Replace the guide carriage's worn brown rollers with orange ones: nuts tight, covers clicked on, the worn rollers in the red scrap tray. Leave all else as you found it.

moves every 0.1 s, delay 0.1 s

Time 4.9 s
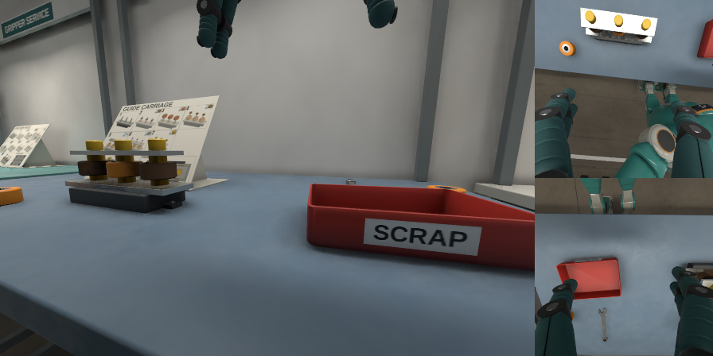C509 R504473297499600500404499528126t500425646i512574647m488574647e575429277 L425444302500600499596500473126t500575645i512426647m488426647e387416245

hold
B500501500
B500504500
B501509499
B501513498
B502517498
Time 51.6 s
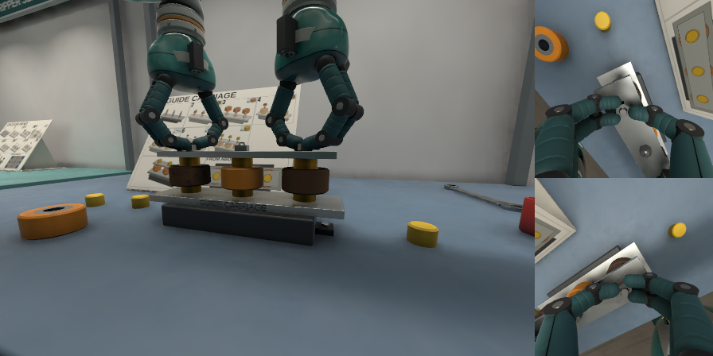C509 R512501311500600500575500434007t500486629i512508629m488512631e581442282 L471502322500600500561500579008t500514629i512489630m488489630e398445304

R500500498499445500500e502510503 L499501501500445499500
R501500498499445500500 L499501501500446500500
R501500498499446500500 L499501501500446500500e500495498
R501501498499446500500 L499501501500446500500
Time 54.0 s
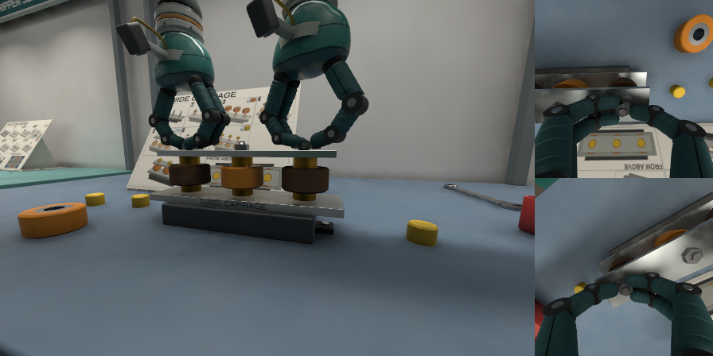C509 R512501309500600500429500570011t500485629i512511629m488515631e581456286 L470502322500600500408500538012t500516629i512486630m488487630e398442303

R501501501501557500500t500497501i500509502m500503500 L501500501500555500500m500497500
R501500501500559500500i500508502 L501500500501557500500i500498500
R499500500500558500500i500503501e500489497 L501500500501558500500t500501500e500503501
R499500500501558500500i500499500 L500500500501558501500t500501501i500499500m500499501
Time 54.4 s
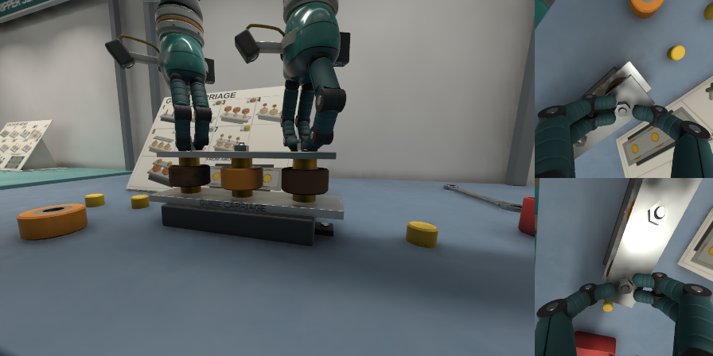C509 R512501310500600500498500600022t500480629i512519631m488519631e581454285 L471502322500600500460500592019t500519629i512483630m488483630e398443303

R500499500501558500500 L500500500500558501500
R500500500500558500500 L501500500500558501500
R500500501500558500500 L501500500500558500500e500502501
R500500501501557500500 L500500500500557500500
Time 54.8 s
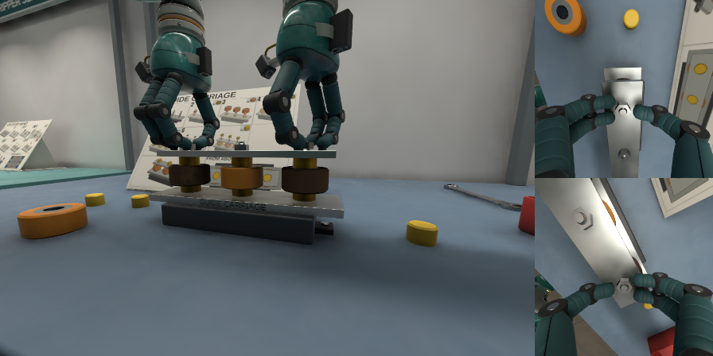C509 R512501310500600500576500565022t500480629i512519631m488519631e581449284 L471502322500600500545500589021t500520629i512482631m488482631e398445304

R500500500501558499500e499487496 L500500499500557500500
R500500500500558500500 L500501499501558500500
R500500501500558500500 L500500499501558500500e499502500
R500500501501558500500 L500500500500558500500
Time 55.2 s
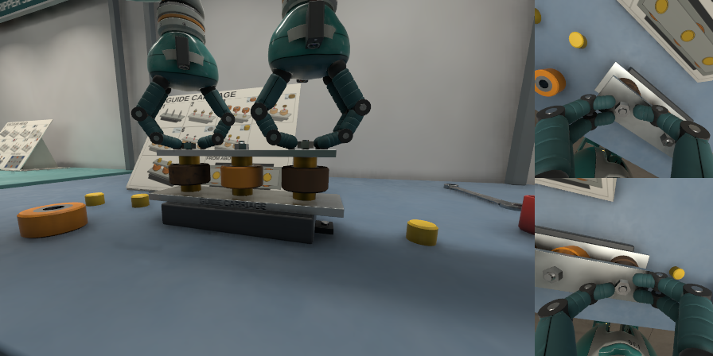C509 R512501310500600500599500484022t500480629i512519630m488519631e581444283 L471502322500600500597500523021t500520630i512482631m488482631e398447305

R500500500501557500500 L500500500500558500500
R501500500500557500500e498487496 L500500499500557500500e500503501
R501500500500558500500 L500500499501557501500
R501500500500558499500 L499500500501558501500
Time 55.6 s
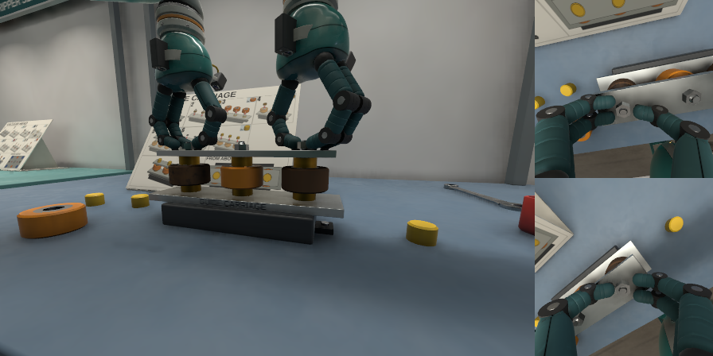C509 R512501310500600500561500421022t500480629i512518630m488519631e580440281 L471502322500600500586500449021t500520630i512482631m488482631e398448305

R501500500500557499500 L499501500500558500500e499503500
R500499500501558500500 L500500500500558500500
R500500500501558500500e496484493 L499500500500558500500
R500500500500557500500 L499500500500557500500
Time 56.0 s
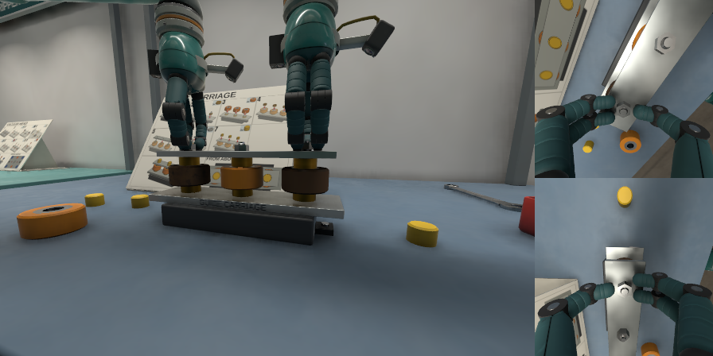C509 R512501310500600500467500405022t500480629i512518630m488519631e579435279 L471502321500600500506500400021t500520630i512482631m488482631e398450306

R500500500500558500500 L499500500501558500500
R501500499501554499500 L500500500501554501500e500502501
R501500499500534499500 L500500500500534501500
R500500500500512500500
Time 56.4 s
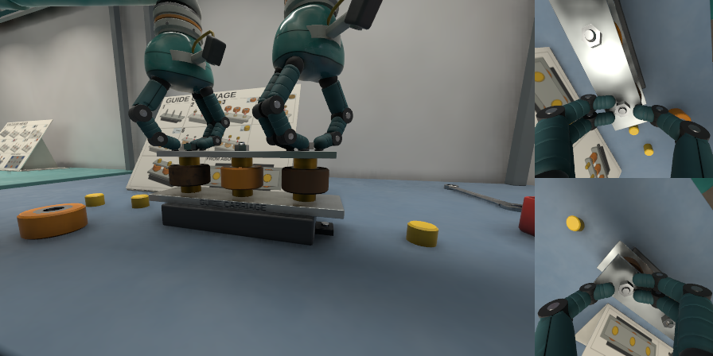C509 R512501310501600500408500462022t500480629i512518630m488519631e577428276 L470502321500600500429500430021t500520630i512482631m488482631e398451306

hold
L500500501500500500500
L500500500
R500500500500500500500t500504500i500496500m500496500 Lt500495500i500504500m500504500
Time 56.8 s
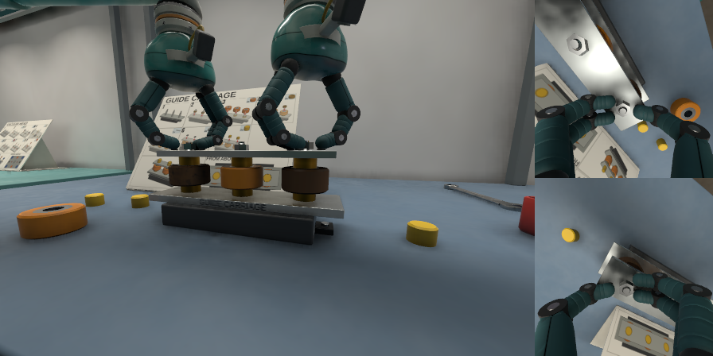C509 R512501310500600500404500472022t500480629i512518630m488519631e576427276 L470502322500600500422500437021t500520630i512482631m488482631e398451306

R500500500500504500500t500505500i500495500m500495500 Lt500494500i500505500m500505500
R500501500500507500500i500495500m500495500 L500501500m500505500
R500501500500504500500t500504500i500495500m500498500 L500501500500499500500t500496500i500505500m500505500
R500501500500499500500t500503500i500496500m500501500 L500501500500497500500t500500499i500502499m500502499
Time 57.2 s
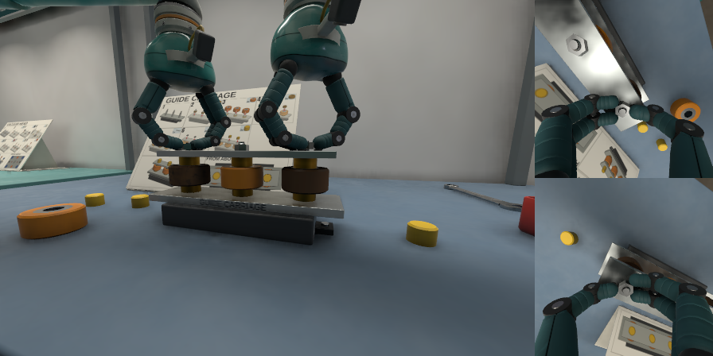C509 R512501310500600500403500478013t500485629i512514631m488515631e576427276 L470502321500600500422500437012t500515630i512486631m488486631e398451306

R500501500500496500500t500503500m500501500 L500500501500496500500t500496496i500505497m500504497
R500500500500492500500t500500499i500498499m500497499 L500500501500493500500t500492494i500507496m500507496
R500500500500475500500t500505496i500495497m500492497 L500500500500474500500i500507496m500506496
R500501500499457500500t500509493i500492495m500489495 L501500500500453499500t500491495i500508496m500507497
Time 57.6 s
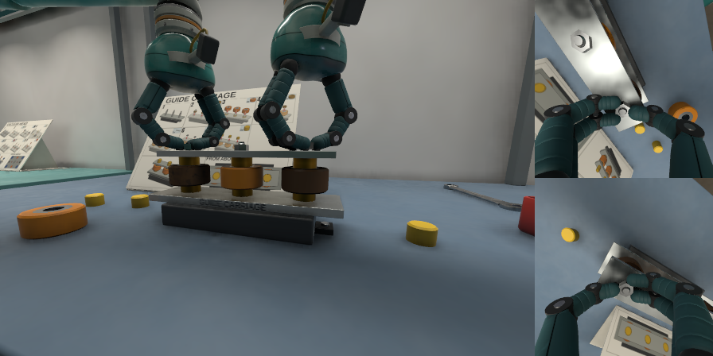C509 R512501310500600500404500472010t500486630i512512631m488516631e576428276 L470503322500600500426500432008t500514628i512488630m488489629e398451306

R500500501499448500500t500506496i500495497m500493497 L501500500500444499500t500493496i500506497m500505498e500494498
R500500500499446501500t500506496 L501499500499442499500t500492496i500507497m500506498
R500499500500446501500t500507496i500496498m500494497 L501499500499442500500t500491495
R500499500500446500500t500509496i500494498m500492497e503509503 L501500501499442500500t500489494i500508496m500508497
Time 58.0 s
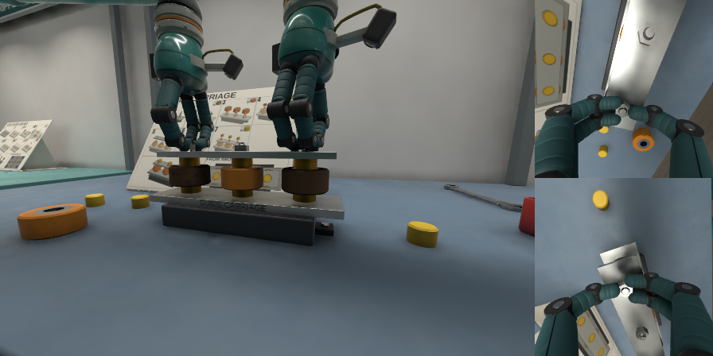C509 R512502310500600499447500415007t500487628i512509629m488513630e579434278 L471503321500600500495500400007t500514628i512489630m488489629e398450306

R500499499500446500500 L501500501500442500500t500490495m500507497e501495499
R500499499500446500500 L501500501500442499500i500507497
R501500499499446500500t500508496i500496498m500493497 L501500501500443499500
R501500499499445500500t500507496i500497498m500494497 L501500502500442500500t500492496i500506497m500506498e501495499
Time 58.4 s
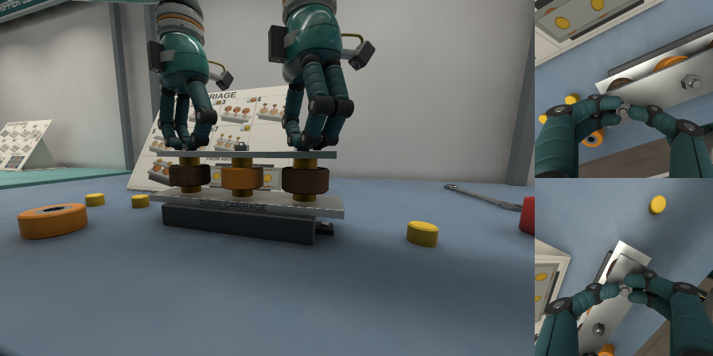C509 R512501310500600500525500403006t500487629i512508630m488512630e580438280 L471503321500600500573500432007t500513629i512489630m488490629e398448305

R501500499500446500500t500506497i500498499m500495498 L501500502500442500500m500505498
R501500499500446500500m500496498 L500500502500442499500t500493496i500505497
R501500499499446500500t500506497i500499499 L500500502500442499500e498495497
R501500500499446500500t500506497 L500500502500442500500
